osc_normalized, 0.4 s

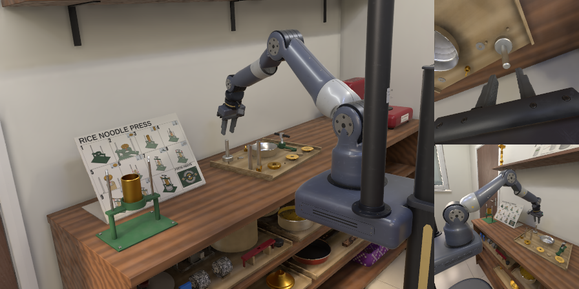R 730 -142 149, 34 -4 -94, 14 99 0, 34. Base. Camera -468 1009 597, 71 -64 -29, -68 -73 -7

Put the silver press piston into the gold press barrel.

[0.000, 0.012, 0.000, 0.000, 0.000, 0.000, 0.38, 0.000, 0.000, 0.000]
